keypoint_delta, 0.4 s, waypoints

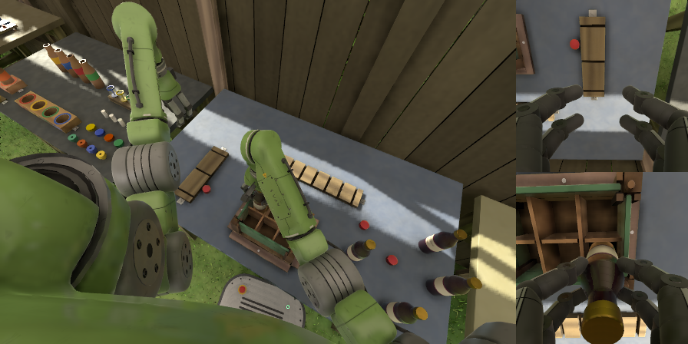R 9 651 308, 1 100 0, -87 1 50, 29, tips 20 -21 146, 18 23 146, -18 23 146, -18 -22 146. L -255 491 501, 1 100 0, -86 0 52, 42, tips 19 29 147, 18 -29 147, -18 -29 147, -18 29 146. Base. Camera 803, 0 85 52, 100 0 0

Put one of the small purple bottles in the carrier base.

R501527499486500509511500494t499506498i500490497m501490497r501509497 L500500500496500502503500497t500500500i500500500m500499500r500500500 B500500500
